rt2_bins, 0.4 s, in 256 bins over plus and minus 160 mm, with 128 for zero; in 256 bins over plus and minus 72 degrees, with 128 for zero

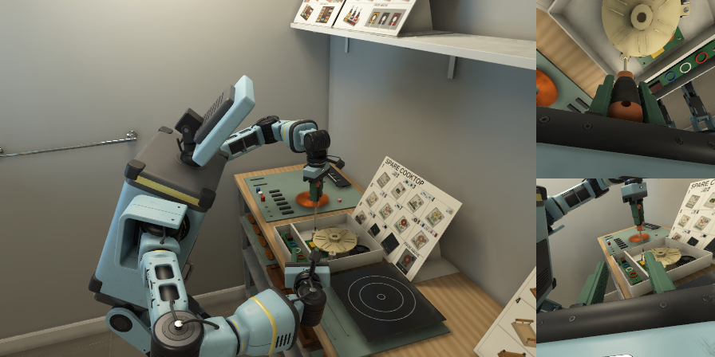R 442 -196 206, 1 100 -1, 100 -1 1, 50. L 501 179 189, 0 -1 -100, -55 -83 0, 33. Base. Camera 395 -1115 855, -5 91 -42, 100 3 -4

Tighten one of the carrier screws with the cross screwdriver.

0 128 128 128 128 128 128 138 126 127 128 128 127 42 255 128 128 128
